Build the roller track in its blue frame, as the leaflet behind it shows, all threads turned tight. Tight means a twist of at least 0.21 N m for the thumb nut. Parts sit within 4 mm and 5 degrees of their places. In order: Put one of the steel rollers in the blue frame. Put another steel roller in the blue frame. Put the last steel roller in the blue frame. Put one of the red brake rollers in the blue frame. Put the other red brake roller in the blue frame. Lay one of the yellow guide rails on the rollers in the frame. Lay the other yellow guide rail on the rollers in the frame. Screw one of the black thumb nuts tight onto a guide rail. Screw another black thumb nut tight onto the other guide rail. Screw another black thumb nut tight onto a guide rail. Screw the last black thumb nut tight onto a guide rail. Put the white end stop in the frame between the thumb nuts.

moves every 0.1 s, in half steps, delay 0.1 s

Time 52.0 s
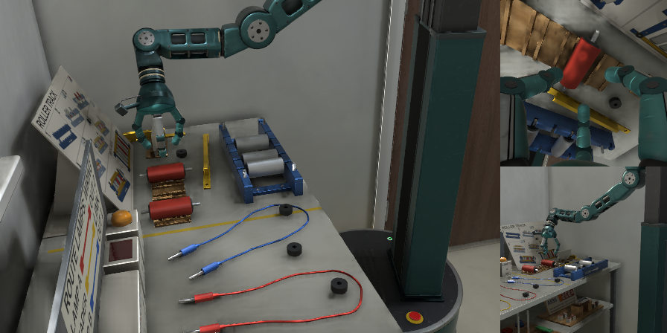C527 R439628527500600500479500598061t500462653i534519653m466520652e500565555

R500532500e500542500
R500522500e500536500
Re500520500
hold
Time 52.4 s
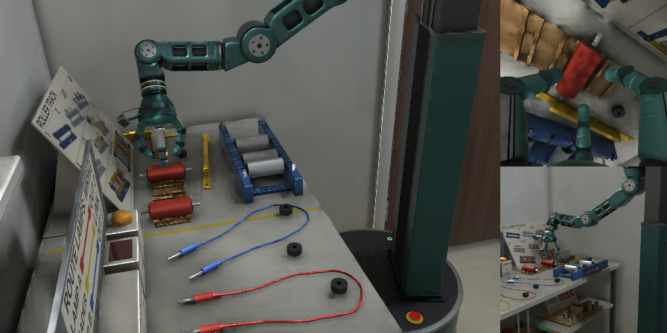C527 R438633527500600500479500598061t500462653i534519653m466520652e500571555

hold
hold
hold
R500510500
R500520500
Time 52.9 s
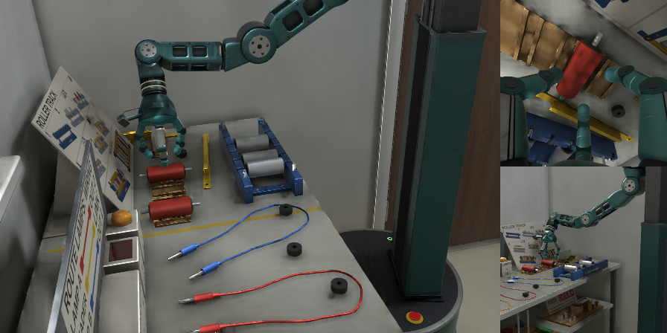C527 R439632527500600500479500598061t500462653i534519653m466520652e500572555

R501522501
R500522500
R500522500
R500522500
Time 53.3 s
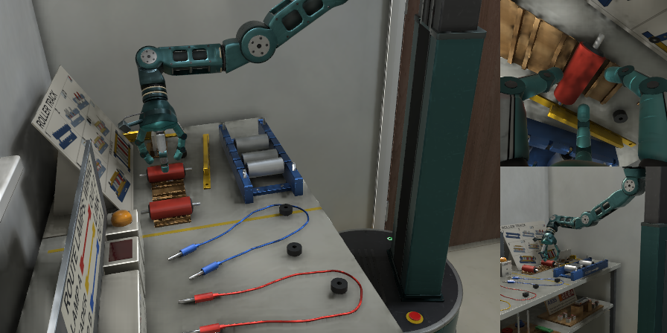C527 R439637527500600500479500598061t500462653i534519653m466520652e499571555

R500522500
R500520500t500501500i498499500m502499500
R499510501t500503499i495497498m504498499
Rt500502500i498499500m501499500
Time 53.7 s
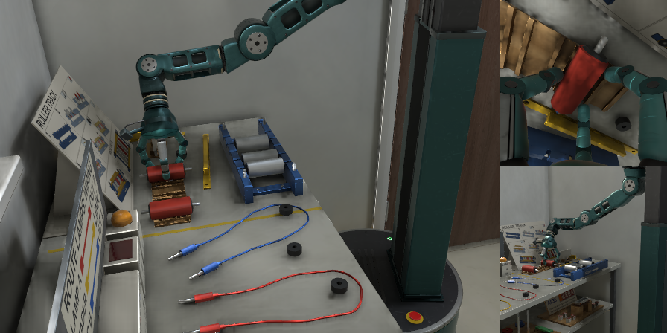C527 R439642527500600500479500598060t500462653i533519653m467519652e498569555

R500500503t500503500i497498500m502499500
Rt500510498i490494497m510494497
R499500504t500519494i478487491m522487492
Rt500526490i472484485m528484486
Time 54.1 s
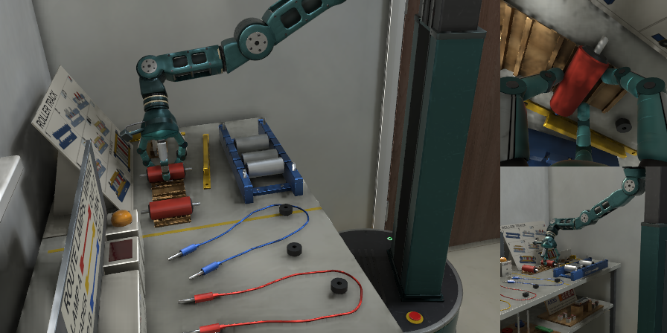C527 R439642527500600500479500598049t500464653i527515651m473516651e498569555

R499500504t500525490i477487488m522487489
Rt500524491i483490491m515491492
Rt500523492i488493493m511494494
Rt500523493i490494495m509495496
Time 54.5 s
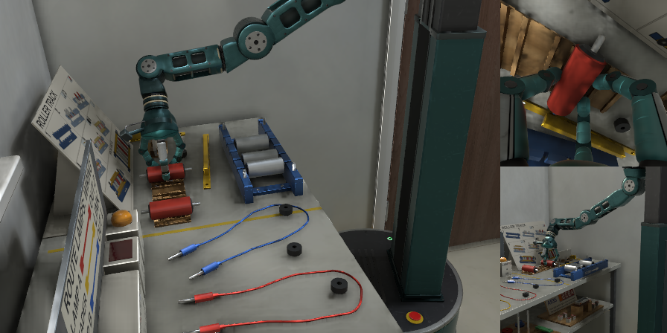C527 R438642528500600500479500598038t500461653i518511648m481511648e498569555

Rt500522493
Ri491495495m508495496
hold
R500494500t500521494i491495496e500492500
R500482500e500480500
R500468500i492495496m507496497e500468500
R501458501e500460500
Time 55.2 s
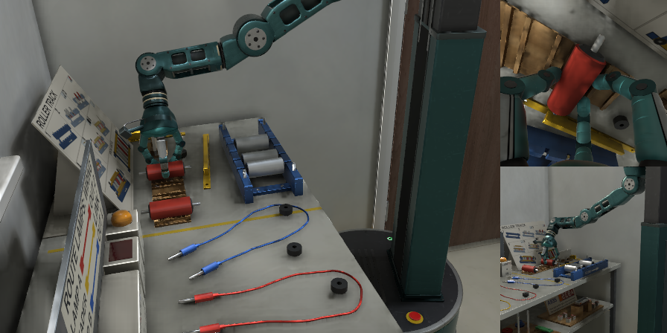C527 R438639528500600500479500598038t500461653i518511648m481511648e498567555

R501450501e501458501
R500442500e504462501
R500446500e503462500
R500456500e500458500
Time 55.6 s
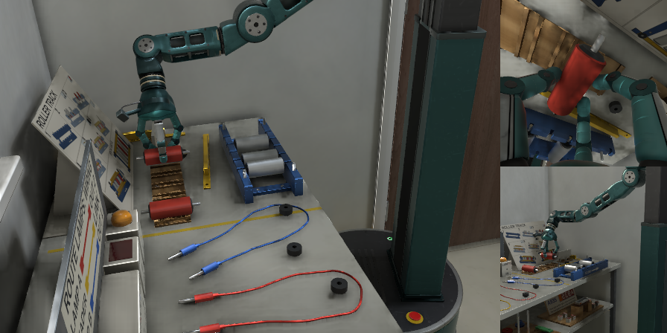C527 R438627528500600500479500598038t500461653i518511648m481511648e498557556

R500460500e500458500
R500460500e500460500
R500458500t500520494i493496497m506496497e500460500
R500458500e500460500
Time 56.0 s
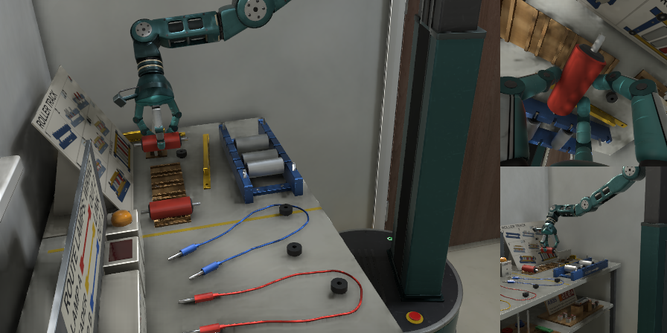C527 R438618528500600500479500598038t500461653i518511648m481511648e498548556

R500460500e500460500
R501462501e500460500
R500460500e500458500
R500458500e500460500
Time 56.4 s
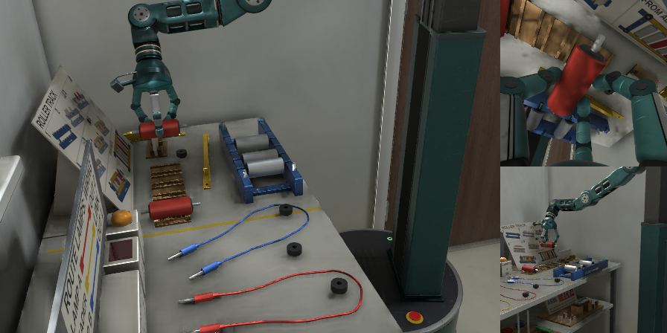C527 R438610528500600500479500598038t500461653i518511649m481511648e498539556

R500460500e500460500
R503460500e500460500
R500462500e497454500
R500470500e494452500
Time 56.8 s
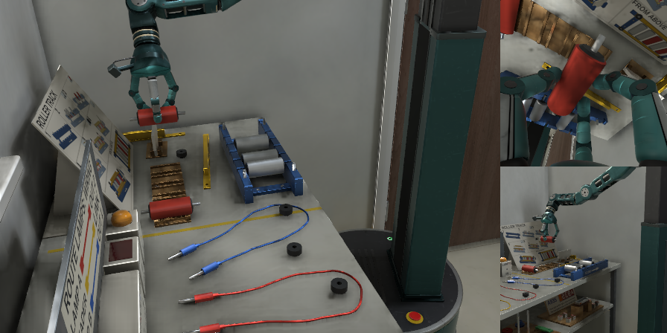C527 R438601528500600500479500598038t500461653i518511649m481511648e498530556

R500484500e497470500
Re500492500
hold
hold
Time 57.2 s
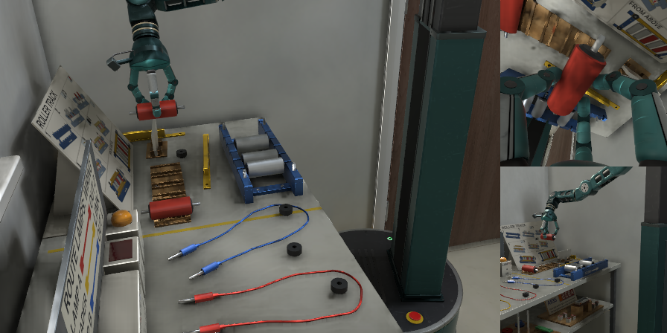C527 R438600528500600500479500598038t500461653i518511649m481511648e498526555

hold
hold
R507504507497500508500
R515508513496500518500
R522508517496500524500
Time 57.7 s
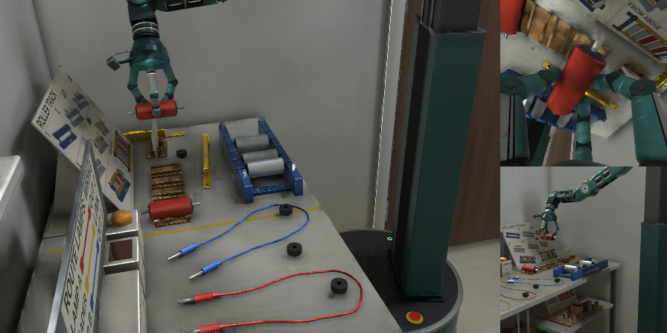C527 R438600528498600499479500598038t500461653i519511649m481511648e500530556

R522506517494500525500
R528512520494500528500
R538520530491500540500
R551526540490500549500
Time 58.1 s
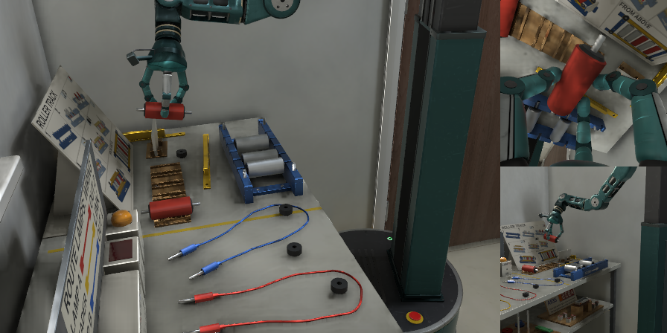C527 R443602532479598495479500598038t500461653i518511649m481511648e517548560

R560530547490500552500
R573534557491500554500
R581540566495502547500
R583542567501502527500
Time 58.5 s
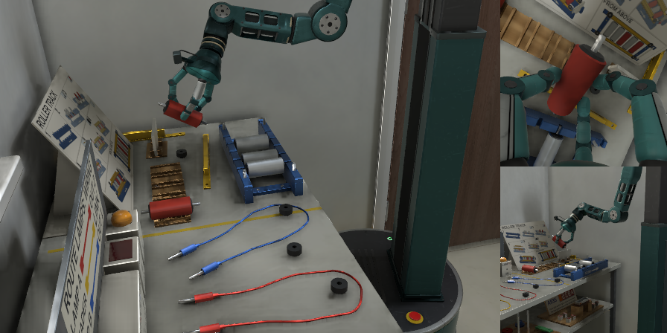C527 R455608542444582488479500598038t500461653i518511649m481511648e549564567

R579542566507502504500
R576544566510502482500
R573542566510502459500
R569540564510500434500
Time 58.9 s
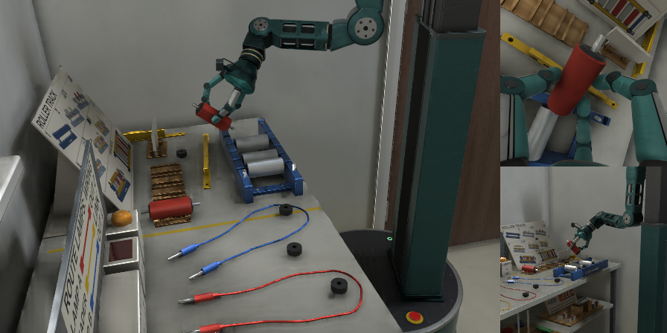C527 R472617556439578492480495598038t500461653i518511649m481511648e569567568

R560536559512500421500
R546534550511502425500
R534534537508502439500
R520536520505500465500
